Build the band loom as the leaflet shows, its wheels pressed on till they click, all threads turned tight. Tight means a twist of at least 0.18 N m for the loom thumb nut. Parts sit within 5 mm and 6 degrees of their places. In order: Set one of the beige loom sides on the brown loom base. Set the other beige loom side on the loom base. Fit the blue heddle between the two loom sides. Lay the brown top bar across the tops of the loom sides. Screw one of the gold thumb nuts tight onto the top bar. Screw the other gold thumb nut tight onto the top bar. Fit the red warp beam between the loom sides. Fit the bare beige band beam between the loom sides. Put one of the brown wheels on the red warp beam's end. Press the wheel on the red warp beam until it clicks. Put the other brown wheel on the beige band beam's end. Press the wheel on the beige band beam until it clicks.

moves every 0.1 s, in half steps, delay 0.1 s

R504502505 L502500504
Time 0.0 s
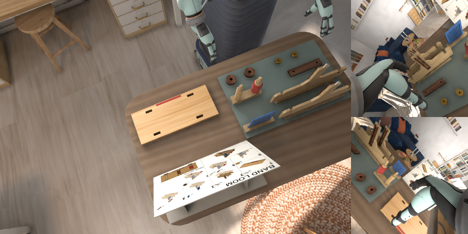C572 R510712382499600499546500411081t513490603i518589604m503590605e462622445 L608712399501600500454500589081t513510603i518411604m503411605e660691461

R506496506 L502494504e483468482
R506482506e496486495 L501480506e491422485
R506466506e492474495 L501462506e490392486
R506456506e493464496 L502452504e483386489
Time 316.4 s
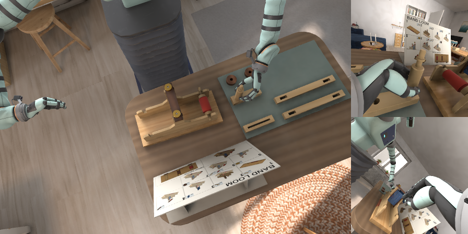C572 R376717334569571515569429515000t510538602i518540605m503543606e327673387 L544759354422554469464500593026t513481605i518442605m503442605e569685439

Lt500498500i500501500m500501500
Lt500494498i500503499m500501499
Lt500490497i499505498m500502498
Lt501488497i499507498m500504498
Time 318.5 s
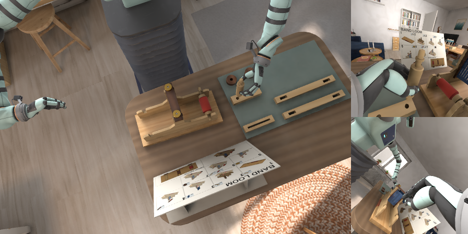C572 R376717334569571515569429515000t509538601i518540605m503543606e327673387 L542743354426561472470507595023t513479604i518444605m503444605e571660430

L447388487486530455500e503426521
L434398484489530455500e499442513
L428414482489528457500
L427434484491526463500
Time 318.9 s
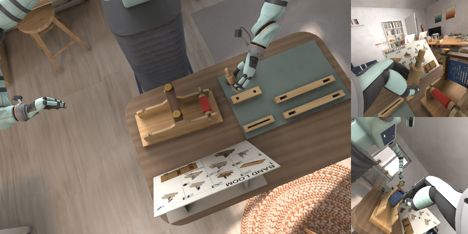C572 R376717334569571515569429515000t509538601i518540605m503543606e327673387 L531719350445581479496522597023t513479604i518444605m503444605e573644436

L423440484491526463500e501522491
L410444480491528459500e485512457
L399450476491530454500e469490430
L389460474493530452500e451476409
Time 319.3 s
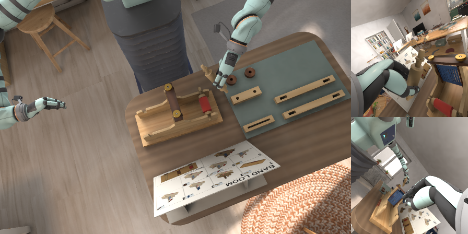C572 R376717334569571515569429515000t509538601i518540605m503543606e327673387 L514707346469593482524526594023t513479604i518444605m503444605e572647433

L384476473494530453500e433474397
L382488472496532455500e414472393
L384502473498534456500e400474397
L386514474498534456500e387478406
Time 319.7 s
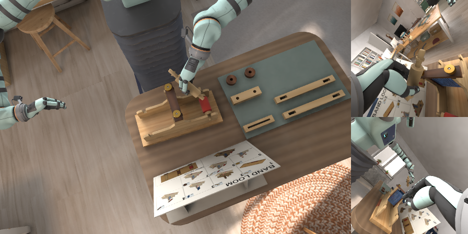C572 R376717334569571515569429515000t509538601i518540605m503543606e327673387 L490702339500598482553515583023t513479604i518444605m503444605e558641411

L390532475498536456500
L396544476498536458500
L405562477500538460500
L418578480500540460500
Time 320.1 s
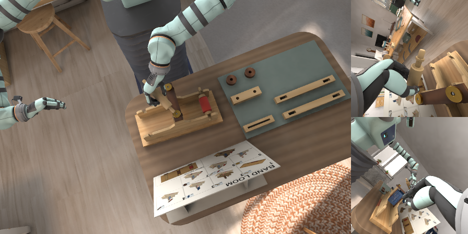C572 R376717334569571515569429515000t509538601i518540605m503543606e327673387 L466709333528593477576494565023t513479604i518444605m503444605e531639393

L432590484500540462500
L450600489500538467500
L467602493500534471500
L483592496500528478500
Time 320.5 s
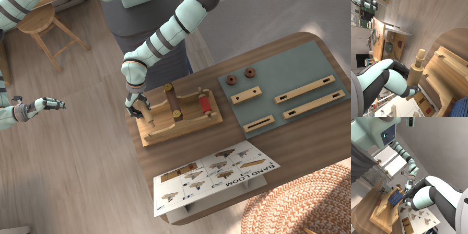C572 R375717334569571515569429515000t509538601i518540605m503543606e327673387 L450728328546583467586468540023t513479604i518444605m503444605e507652385

L493580500500520486500
L499564502498512492500
L503544502498506496500
L503526502e485520505
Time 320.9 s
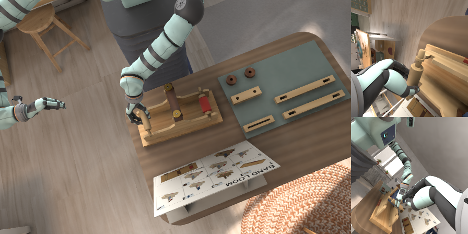C572 R376717334569571515569429515000t509538601i518540605m503543606e327673387 L447746327551576459586457526023t513479604i518444605m503444605e497666386

Ri500499500 L502514504
L502504504
hold
hold
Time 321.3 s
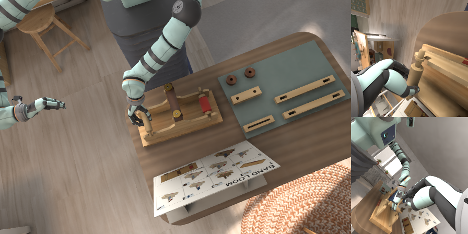C572 R376717334569571515569429515000t509537601i518540605m503543606e327673387 L447751327550576458586456525023t513479604i518444605m503444605e495669387

Lt500489497
hold
hold
L502494504
L504494505
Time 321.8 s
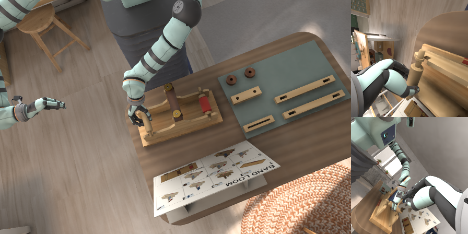C572 R376717334569571515569429515000t509537601i518539605m503543606e327673387 L447751327550576459586456525022t513479604i518444605m503443605e496669387

hold
hold
hold
L501504503
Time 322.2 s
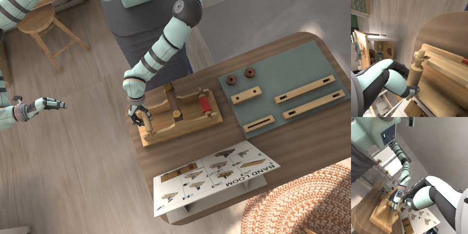C572 R376717334569571515569429515000t509537601i518539605m503543606e327673387 L448751327550576459586456525022t513479604i518444605m503443605e496668387

L501512503
L501520503498500499500
L500528504e492542512
L498528503e496552514
